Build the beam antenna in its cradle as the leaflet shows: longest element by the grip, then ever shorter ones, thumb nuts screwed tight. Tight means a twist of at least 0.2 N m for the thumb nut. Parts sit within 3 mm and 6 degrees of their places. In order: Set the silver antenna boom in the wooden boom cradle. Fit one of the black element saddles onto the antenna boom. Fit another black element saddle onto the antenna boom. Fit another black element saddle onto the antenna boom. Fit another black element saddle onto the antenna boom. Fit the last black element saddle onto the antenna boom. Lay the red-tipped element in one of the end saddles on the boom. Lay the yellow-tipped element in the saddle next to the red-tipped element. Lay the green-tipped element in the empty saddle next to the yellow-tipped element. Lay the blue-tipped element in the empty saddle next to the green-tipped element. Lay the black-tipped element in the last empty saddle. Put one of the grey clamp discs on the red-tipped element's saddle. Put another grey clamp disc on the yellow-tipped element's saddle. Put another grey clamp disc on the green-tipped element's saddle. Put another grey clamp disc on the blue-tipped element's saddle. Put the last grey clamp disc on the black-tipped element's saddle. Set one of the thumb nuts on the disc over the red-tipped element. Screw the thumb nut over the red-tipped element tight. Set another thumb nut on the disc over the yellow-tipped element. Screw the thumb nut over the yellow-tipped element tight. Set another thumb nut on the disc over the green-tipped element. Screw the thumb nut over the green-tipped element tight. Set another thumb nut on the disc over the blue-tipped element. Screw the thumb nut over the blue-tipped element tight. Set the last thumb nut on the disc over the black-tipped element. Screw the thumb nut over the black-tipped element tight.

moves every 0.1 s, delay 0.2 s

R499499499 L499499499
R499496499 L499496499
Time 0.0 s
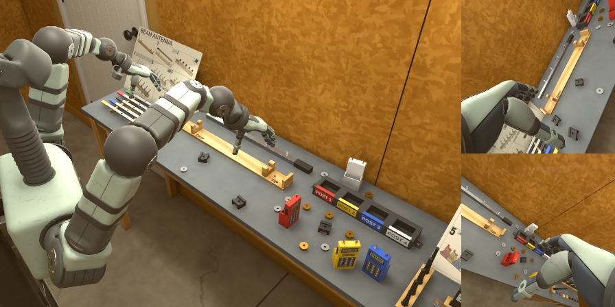C540 R512670460500600499588501548081t513490603i518589604m503590605r489590602e455613388 L425683552500600500412500452081t513510603i518411604m503411605r489410602e391607482

R499490499e501492501 L499489499e501491500
R499482498e501483501 L499482499e501483501
R499479498e501480501 L499479498e501480501
R499481498e502481501 L499481498e502481501
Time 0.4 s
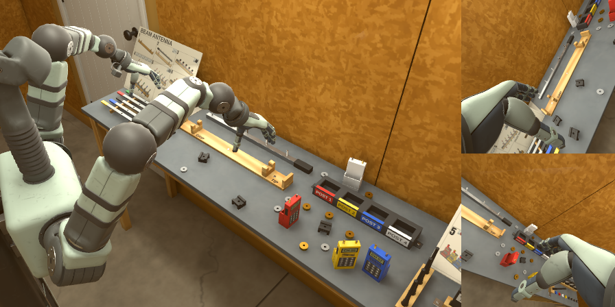C540 R512664460500600499588501548081t513490603i518589604m503590605r489590602e454609388 L424677552500600500412500452081t513510603i518411604m503411605r489410602e390603482

R499487499e502486501 L500487499e503486502
L500495499
hold
hold
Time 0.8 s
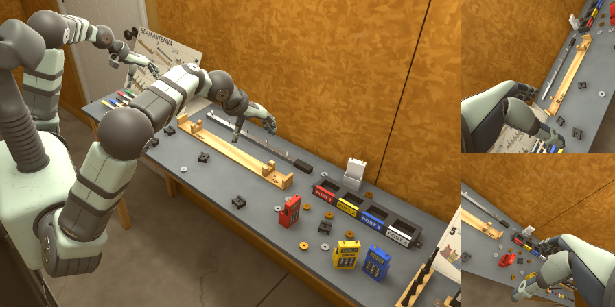C540 R511660460500600499588501548081t513490603i518589604m503590605r489590602e455603388 L425673552500600500412500452081t513510603i518411604m503411605r489410602e391597482

hold
hold
B501500501
B507500505
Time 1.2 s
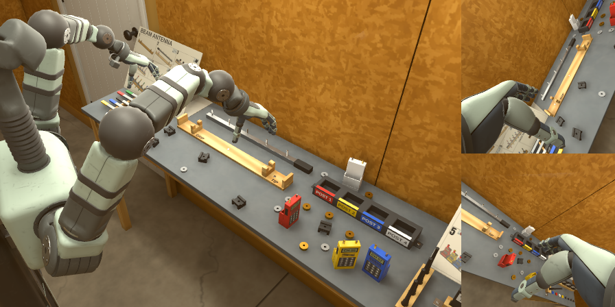C540 R511660460500600499588501548081t513490603i518589604m503590605r489590602e454603388 L424673552500600500412500452081t513510603i518411604m503411605r489410602e391597482

B516500512
B525500518
B532500524
B539500529
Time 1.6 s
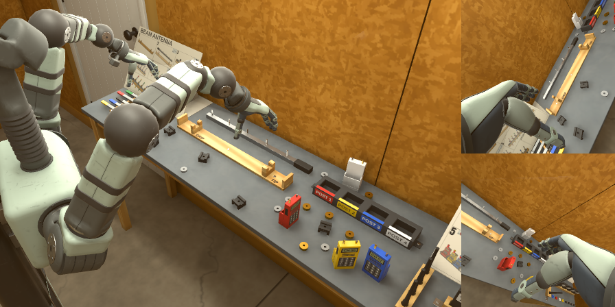C540 R516660469500600499586500551081t513490603i518589604m503590605r489590602e461603394 L425673557500600500414500448081t513510603i518411604m503411605r489410602e394598486

B544500533
B548501536
B551501538
B551501538
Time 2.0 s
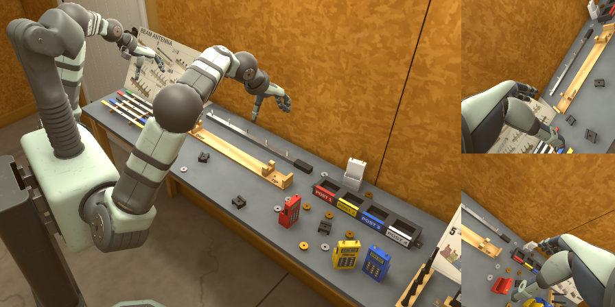C540 R528660494500600499580501560081t513490603i518589604m503590605r489590602e479603412 L428673572500600500420500440081t513510603i518411604m503411605r489410602e404598497

B549500537
B546500534
B542500531
B536501527
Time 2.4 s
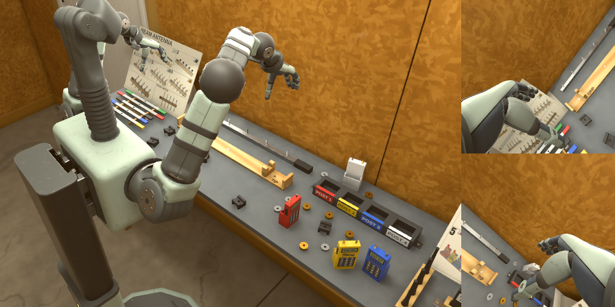C540 R537660522500600499573501569081t513490603i518589604m503590605r489590602e498603435 L429673588500600500428500431081t513510603i518411604m503411605r489410602e413597510

B528500521
B519500514
B511500508
hold
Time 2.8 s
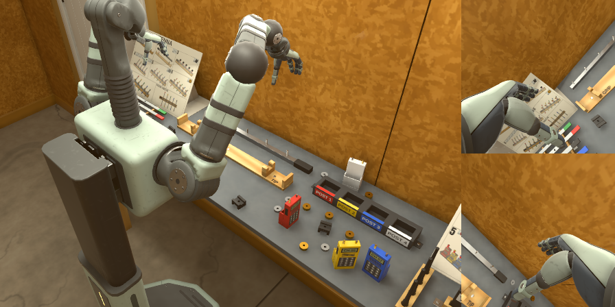C540 R540660536500600499569501573081t513490603i518589604m503590605r489590602e507603449 L428673597500600500432500427081t513510603i518411604m503411605r489410602e417597519

hold
hold
hold
hold
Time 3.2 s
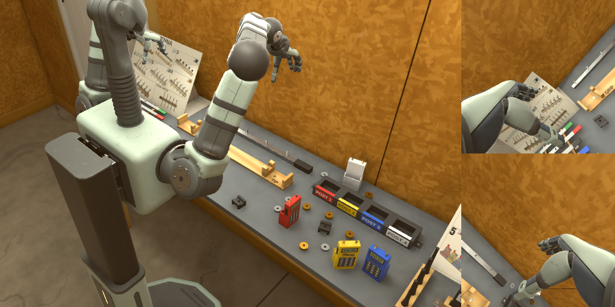C540 R539660536500600499569500573081t513490603i518589604m503590605r489590602e508603450 L428673596500600500432500427081t513510603i518411604m503411605r489410602e418597519

hold
hold
hold
hold
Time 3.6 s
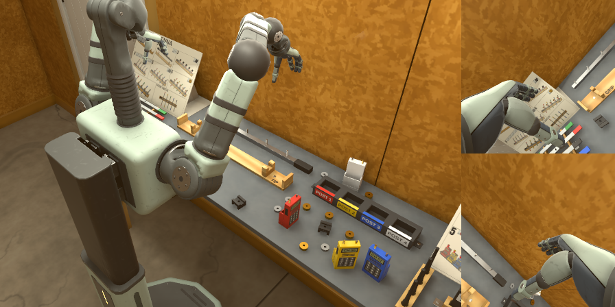C540 R540660537500600499568501573081t513490603i518589604m503590605r489590602e508603450 L428673597500600500432500427081t513510603i518411604m503411605r489410602e418597520

hold
R508508495500492500500 L511507496t500497501i500503501m500503500r500503500e514505502
R517518491500482500500 L523516493t500494501i500506501m500507500r500507500e524508501
R527528485500473500500 L535523489t500491501i500509501m500510500r500510500
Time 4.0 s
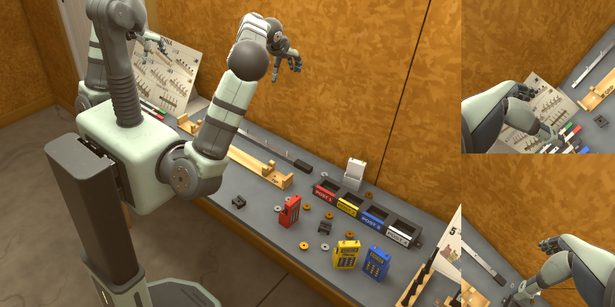C540 R540661536500600499565501576081t513490603i518589604m503590605r489590602e510604449 L429674596500600500432500427081t513510603i518411604m503411605r489411602e420598520

R532534479501467500500 L542527487t500489500i500510500m500511500r500510500
R529536472501463500500 L542529486t500489500i500510500m500511500r500510500
R523536467500462499500 L541530486t500489500i500510500m500511500r500511500e526513497
R518536464500462499500 L539530487t500489500i500511500m500511500r500511500e516509498
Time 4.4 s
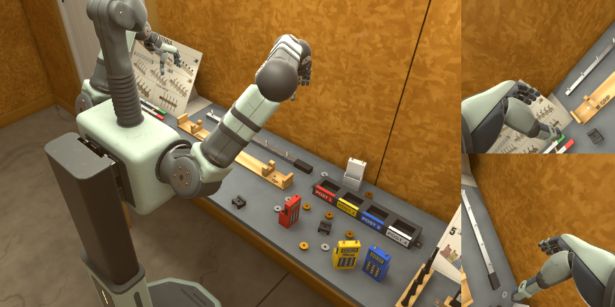C540 R553676527500600499522501598081t513490603i518589604m503590605r489590602e527612437 L447686591500600500432500427061t513497605i518424605m503424605r490423602e433603519

R515537463500462500500 L539530488t500489500i500511500m500511500r500511500e508506502
R514536463500463500500 L540529488t500495500i500501500m500501500r500505500e506506506
R514536462500463499500 L540529489t501484497i500507499m500504499r500505500e507507510
R510535460500464499500 L541530489t500501500i500503500m500502500r500502500e508510514
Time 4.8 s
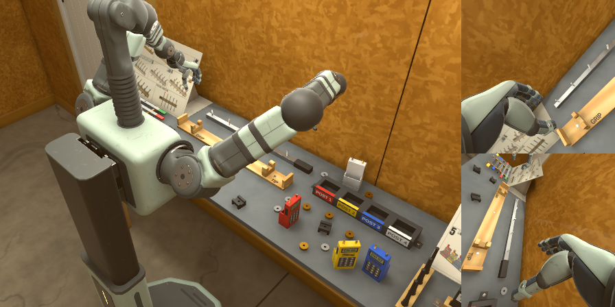C540 R561694509500600500458500591081t513490603i518589604m503590605r489590602e537623429 L468702585500600500432500427038t513485605i518434606m503435605r490435602e438606519

R506533458500466500500 L541530488t499500500m500504500r500502500e509513517
R501531457500468500500 L540530488t500493499i500506499m500503500e511516520
R498528458500471500500 L540529488t500501500i500500499m500501500e513520522
R497521466499478499500 L540529488i500499500e515524521
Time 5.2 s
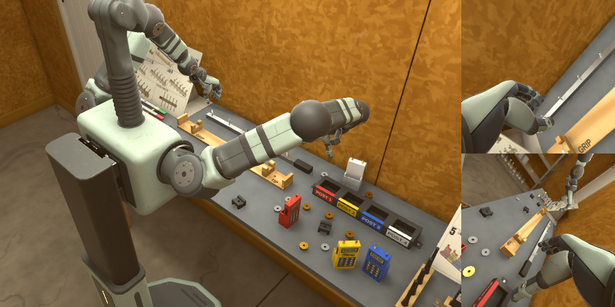C540 R564707493500600501422499563081t513490603i518589604m503590605r489590602e541629430 L485714580500600500432500427030t513481604i518440605m503438605r490438602e442611526

R497514476499484499500 L540530488501500500500t500505501e518529519
R498507489500492500500 L540530489e521532514
R498502497 L540530489e522536513
L540530488e521539512
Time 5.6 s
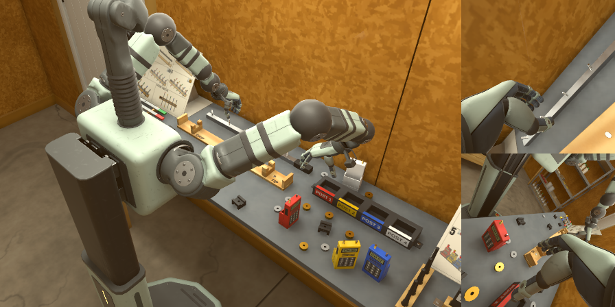C540 R564715482500600501409500541081t513490603i518589604m503590605r489590602e541629432 L503727575500600500432500427032t513483604i518438605m503439605r490438602e449623533

L539528488e519541511
L531523490e515537508
L521517493e512528501
L510508497e507516499
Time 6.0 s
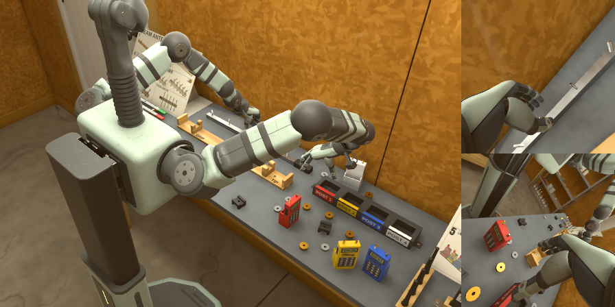C540 R564715482500600501409499541081t513490603i518589604m503590605r489590602e541629432 L522741570500600500432500427032t513483605i518438605m503439605r490438602e457639538

L502501498
hold
hold
hold
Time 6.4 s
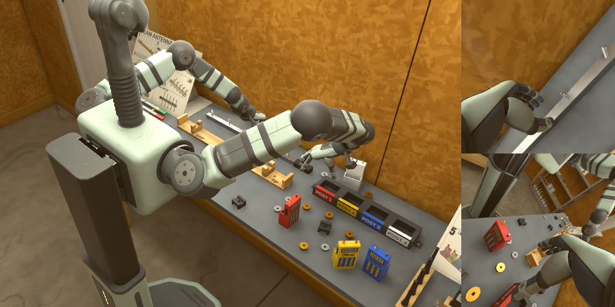C540 R563715482500600501409499541081t513490603i518589604m503590605r489590602e541629432 L524742569500600500432500427032t513483605i518438605m503439605r490438602e459643537

hold
L498499501
R497499499
hold
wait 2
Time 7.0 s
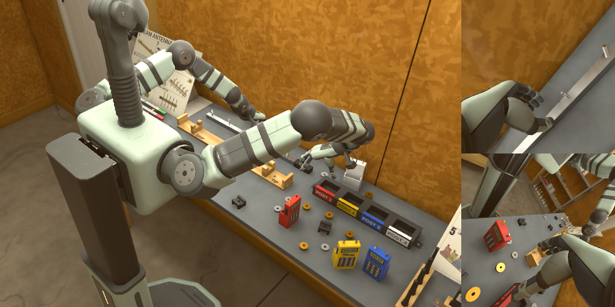C540 R563715482500600500409499541081t513490603i518589604m503590605r489590602e541629432 L524742569500600500432500427032t513483605i518438605m503439605r490438602e459643537

L499509500
L500520501e504521506
L500522500e502524509
L499518501
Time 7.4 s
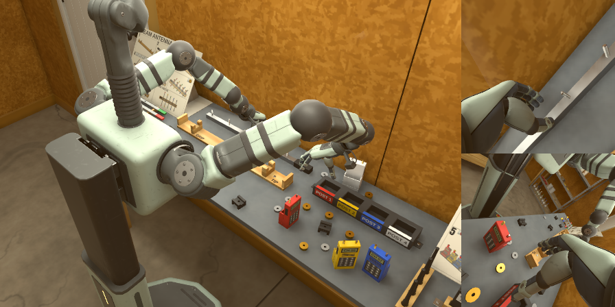C540 R563715481500600501409499541081t513490603i518589604m503590605r489590602e541629432 L524745569500600500432500427032t513483605i518438605m503439605r490438602e459647539

L498514500
L498510499500500500500t500498500i500502500m500501500r500502500
L498505500t500494500i500505500m500505500r500505500
L498502500r500505500
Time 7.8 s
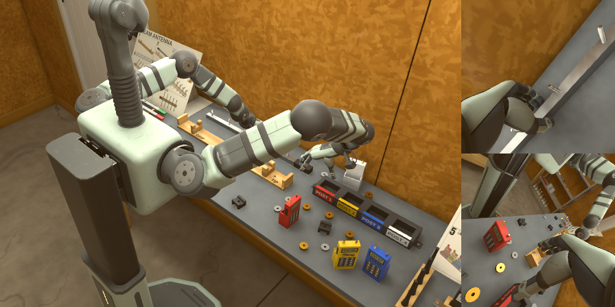C540 R563715482500600500409499541081t513490603i518589604m503590605r489590602e541629432 L524753570500600500432500427032t513483605i518439605m503439605r490438602e460653540

Lt500495500i500505500m500505500r500505500
Lt500495500i500505500m500505500r500505500
Li500505500m500505500r500505500
Lt500501500i500505500m500505500r500505500
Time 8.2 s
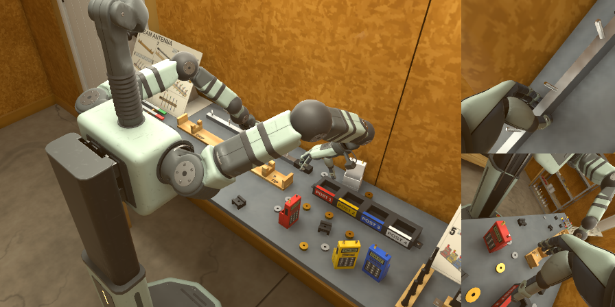C540 R563715482500600501409499541081t513490603i518589604m503590605r489590602e541629432 L524754570500600500432500427020t513477605i518445605m504445605r490444602e460653540

Lt500496499i500502500m500501500r500506500
Lt501488496i500505498m500502498r500502499
L498498499t502479493i500508497m500503498r500502499
L498488499t502478492i500509496m500504498r500504499
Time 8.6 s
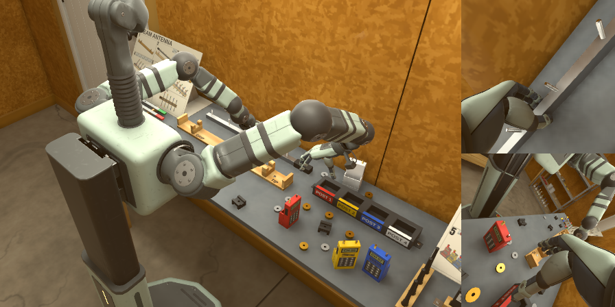C540 R563715482500600500409499541081t513490603i518589604m503590605r489590602e541629432 L524754570500600500432500427017t513477605i518448605m503447605r489448603e460653540

L499475500t502480493i499510496m500505498r500503499
L499464500i499511496r501504499
L496458497500501500500t500481494
L484462485500505500500
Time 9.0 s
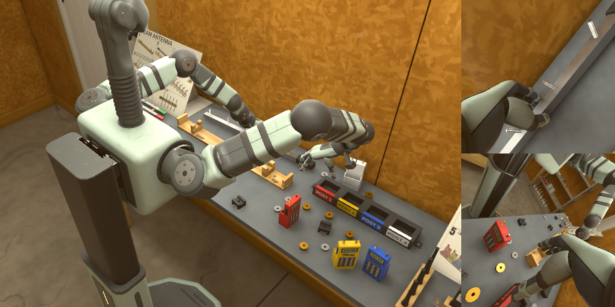C540 R563715482500600500409499541081t513490603i518589604m503590605r489590602e541629432 L524747570500600500432500427015t514474604i518446605m503447605r489448602e458646540

L472471472500509500500
L465480464500512500500
L463486461499513500500
L463488460499513500500
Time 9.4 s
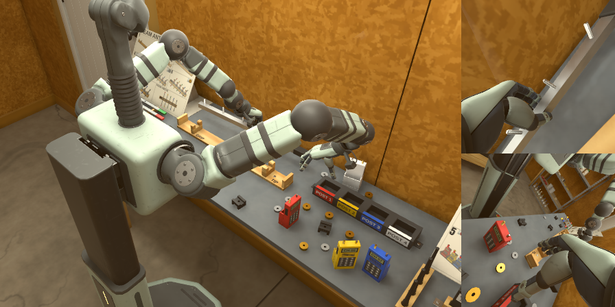C540 R563715482500600500409499541081t513490603i518589604m503590605r489590602e541629432 L516733561500600500425500434015t514474604i517446605m503447605r490449602e451628538

L463488461500513500500
R499499500 L463488461500513500500t498482493
L463489461499514500500e480482500
L468490468499518500500
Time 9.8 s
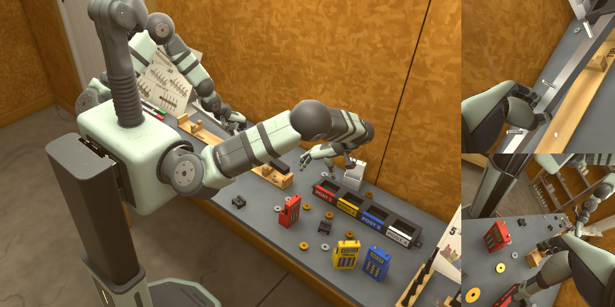C540 R563715482500600500409499541081t513490603i518589604m503590605r489590602e541629432 L497727542500600501412500453015t514474604i517446605m503447605r490449602e442617534

L474492477500523500500
L481495487500525500500
L488497494499526501500
L493498499499527500500
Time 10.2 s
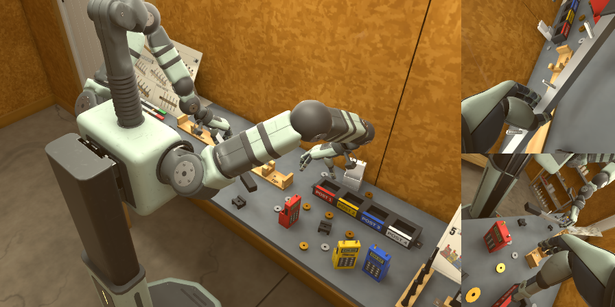C540 R563715482500600501409499541081t513490603i518589604m503590605r489590602e541629432 L486724531500600501401500483015t514474604i517447605m503447605r490448603e431613541

L495499502500528500500
L495499503500527500500
L495499502500527500500
L496498503500528500500
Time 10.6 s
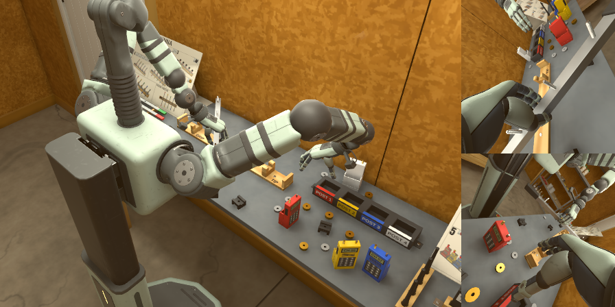C540 R563715482500600500409499541081t513490603i518589604m503590605r489590602e541629432 L484724531500600500402500519015t514474604i517447605m503447605r490448603e422618551

L496499503500527500500
L496499503500527500500
L496499503500527500500
L496499502500527500500
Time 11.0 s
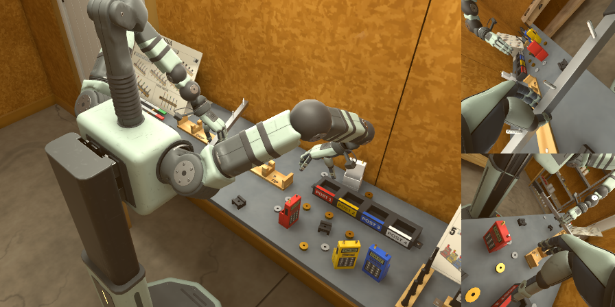C540 R563715482500600501409499541081t513490603i518589604m503590605r489590602e541629432 L483724532500600500418500558015t513474604i517447605m503447605r490448603e421620555

L495499502500527500500
L495499503499527500500t498482493r500504498
L495499503499526500500
L496499502500526500500
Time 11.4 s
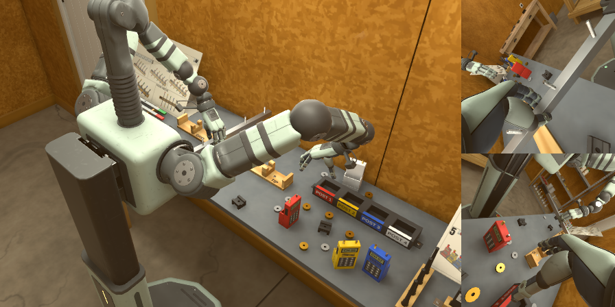C540 R563715482500600500409499541081t513490603i518589604m503590605r489590602e541629432 L481724534500600500449500586015t513474604i517447605m503447605r490448603e426623554

L496499502500527500500
L496499503500527500500
L497500505500527500500
L499501508500527499500
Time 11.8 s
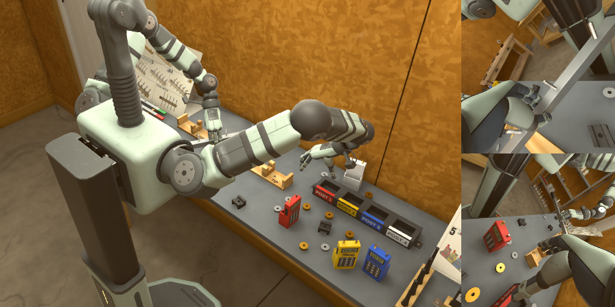C540 R563715482500600500409500541081t513490603i518589604m503590605r489590602e541629432 L480724535500600500488500599015t513475604i517447605m503447605r490448602e433624551

L503504512500526499500
L509507521500525500500
L515511528500525500500
L520515536501525500500
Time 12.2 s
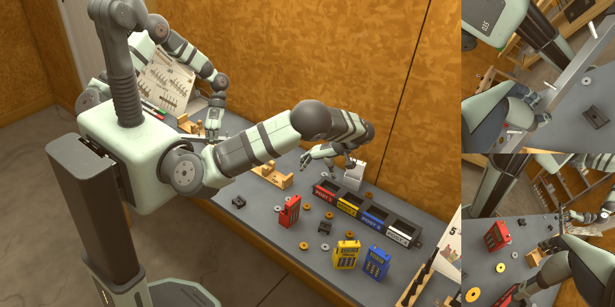C540 R563715482500600501409500541081t513490603i518589604m503590605r489590602e541629432 L481725540500600499529501596015t513475604i517447605m503447605r489448602e444630547

L523516539501523500500
L519513532500518500500
L512508523500513499500
L505503512501507499500
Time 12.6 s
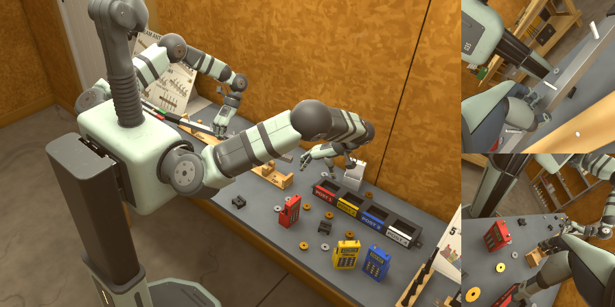C540 R564715482500600500409499541081t513490603i518589604m503590605r489590602e541629432 L491732555499600499562501579015t512475604i517447605m503447605r489448602e454649547

hold
hold
hold
L499499500
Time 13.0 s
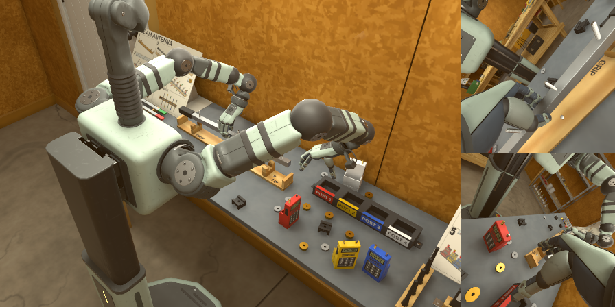C540 R563715482500600501409500541081t513490603i518589604m503590605r489590602e541629432 L493734560500600500569500573015t512475604i517447605m503447605r489448602e455653547

hold
L498500499501500500500
L497501499502502501500
L497503498503503502500
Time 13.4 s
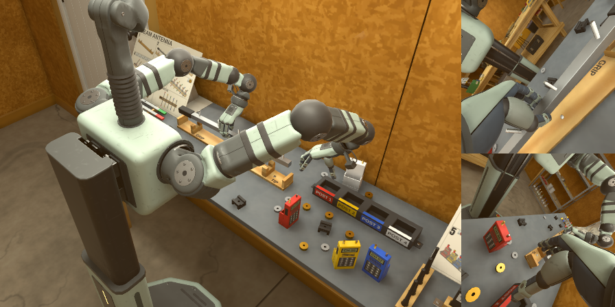C540 R563715482500600500409499541081t513490603i518589604m503590605r489590602e541629432 L494734560500600500568500573015t512475604i517447605m503447605r489448602e456653546

L497504498503502502500
L498504499502502501500
L498504499501502501500
L497504499501501501500
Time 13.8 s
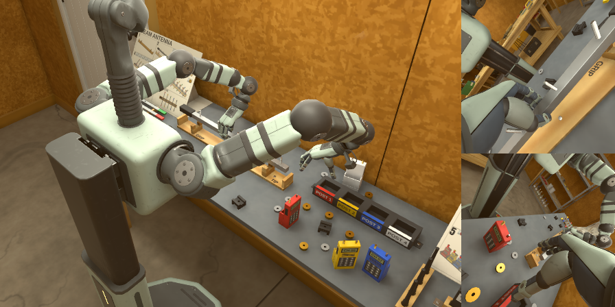C540 R563715482500600501409499541081t513490603i518589604m503590605r489590602e541629432 L493736560497600504571499570015t512475604i517447605m503447605r489448602e458654544

L497505499
L498505499
L498505499
L498503500
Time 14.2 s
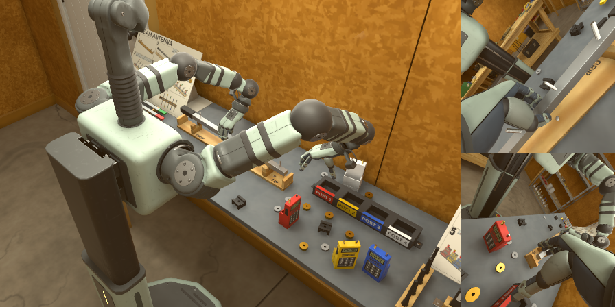C540 R563715482500600500409499541081t513490603i518589604m503590605r489590602e541629432 L493739560496600505572499569015t512475604i517447605m503447605r489448602e458656544

hold
L498499499
hold
hold
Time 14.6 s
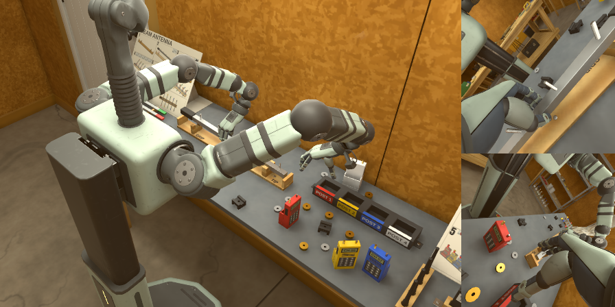C540 R563715482500600500409499541081t513490603i518589604m503590605r489590602e541629432 L493740560496600505572499569015t512475604i517447605m503447605r489448602e459657544

hold
hold
L498498499
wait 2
L497502499
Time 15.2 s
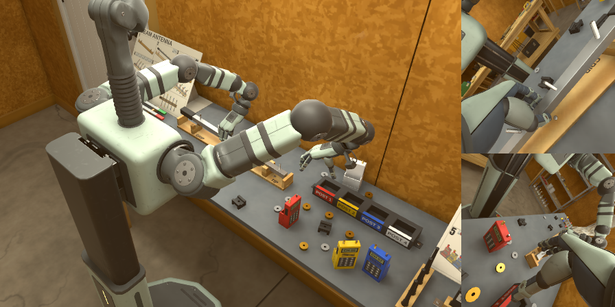C540 R563715482500600500409499541081t513490603i518589604m503590605r489590602e541629432 L493740559496600505572499570015t512475604i517447605m503447605r489448602e459657544

L497505499
L498505499
L499503499500500499500t500482494m501504499r500503499
L499502498499500499500
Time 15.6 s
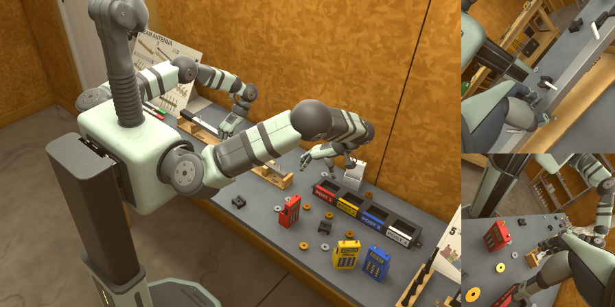C540 R563715482500600500409499541081t513490603i518589604m503590605r489590602e541629432 L493742559496600505572499570015t512475604i517447605m503447605r489448602e459659544

L500501498
L499502498499500499500
L498502499499500498500
L498503500498500498500
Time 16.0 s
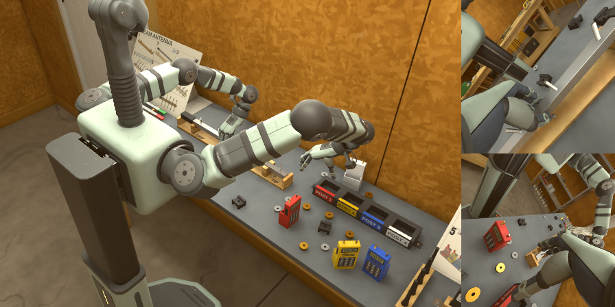C540 R563715482500600500409499541081t513490603i518589604m503590605r489590602e541629432 L493744559497600504572499570015t513475604i517447605m504447605r489448602e459660544

L497503500498500498500
hold
hold
L498501499t500486496i500508498m500503499
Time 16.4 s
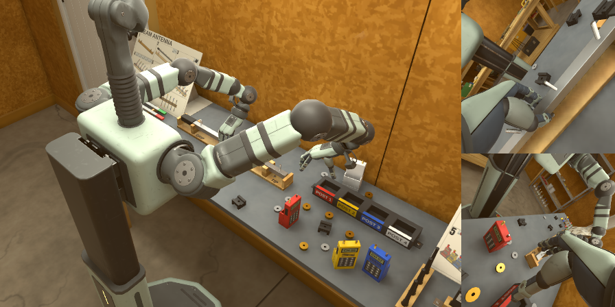C540 R563715482500600501409499541081t513490603i518589604m503590605r489590602e541629432 L493745559500600501572499570015t513475604i517447605m504447605r489448602e458661545

L498500499t500495499i500503500m500501500r500501500
Lt500501500i500499500m500499500r500499500
hold
L498500500i500499500m500499500r500499500
Lt500500499i500499500m500498500r500498500
Lt500502500i500497500m500497500r500496500
L498498499t500507500i500493500m500493500r500491500
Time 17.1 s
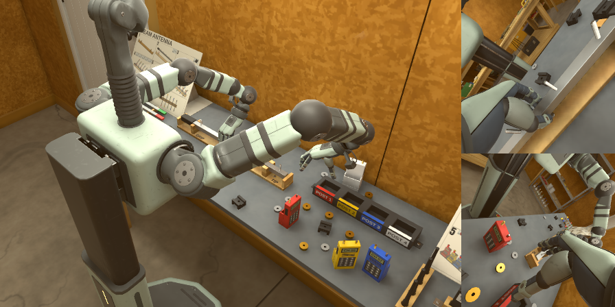C540 R563715482500600500409499541081t513490603i518589604m503590605r489590602e541629432 L493745559500600501572499570020t513477604i518445605m504445605r489446602e458661545

Lt500507500i500493500m500493500r500491500
L498497500t500505500
L498488500
L498478500i500499500
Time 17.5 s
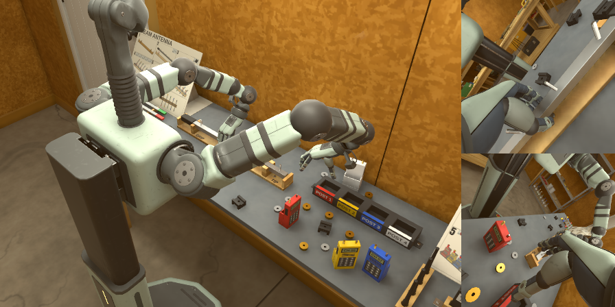C540 R563715482500600500409499541081t513490603i518589604m503590605r489590602e541629432 L493744559499600501572499570033t513484604i518438605m504438605r489437602e458661545

L498471499
L498469499
L498471499m499499500
L498477499
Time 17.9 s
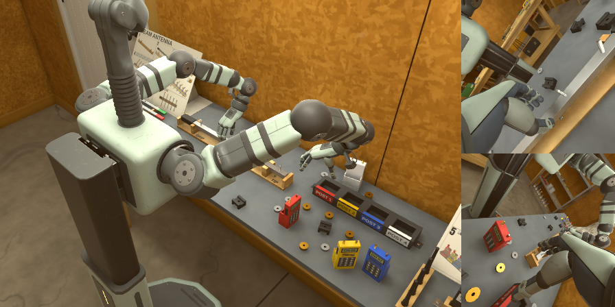C540 R563715482500600501409499541081t513490603i518589604m503590605r489590602e541629432 L493733559500600502572499570034t513484604i518438605m504438605r489437602e456651545

L498487500
hold
hold
hold
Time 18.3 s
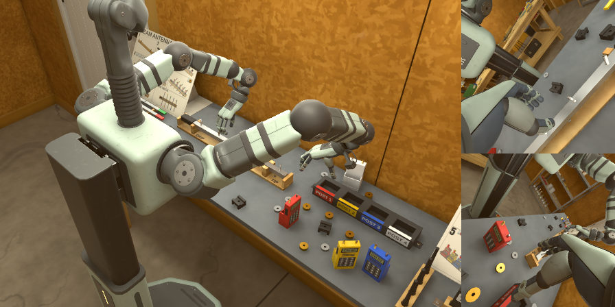C540 R563715482500600501409499541081t513490603i518589604m503590605r489590602e541629432 L493727559500600502572499570035t513484604i518438605m503437605r489437602e455647545

hold
Lt500502501i500496501m500499501r500501500
Lt500510501i501488501m501492501r501510496
Lt500519500i502479500m501483501r502527479
Lt500522498i502479498m502477499r502528462
Lt500517498m502481499r502517464
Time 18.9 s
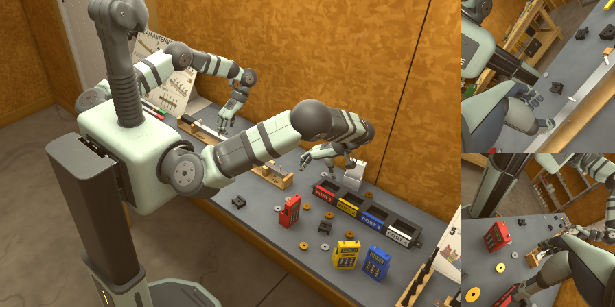C540 R563715482500600501409499541081t513490603i518589604m503590605r489590602e541629432 L493727559500600501572499570053t512493605i518426607m504429606r490449596e455647545

Li501493499r501505477
Lr500499490
Lr500500494
hold
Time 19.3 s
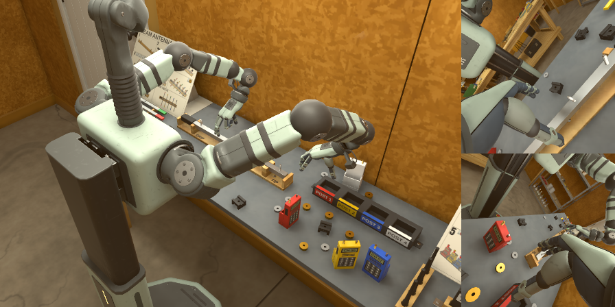C540 R563715482500600501409499541081t513490603i518589604m503590605r489590602e541629432 L493727559500600501572499570081t512510603i520412604m505411606r492467560e455647545

L497499500500499499500t500499501i500504501m500502500r500500498
L488501502500492499500t500495501i500508501m500505500
L477503504500484500500t500492501i500511501m500508500
L464505505500476500500t500489501i500511500m500510500
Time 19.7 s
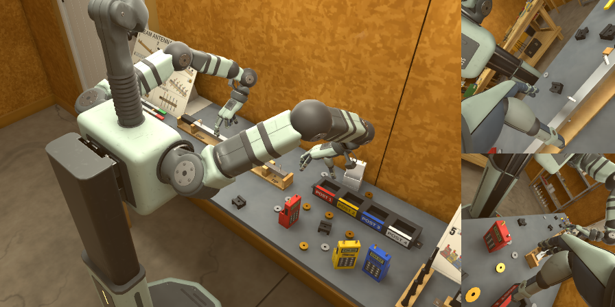C540 R563715482500600501409499541081t513490603i518589604m503590605r489590602e541629432 L492727559500600502568499573081t512509604i520415605m506412605r492466555e454646546

L454507507500469500500t500490501i500510500m500511500
L449508507499465500500i500504500m500511500e458479525
L449509507499464500500i500504500m500505500e452483525
L449509507500464500500t500497498i500504500m500505500e450487523
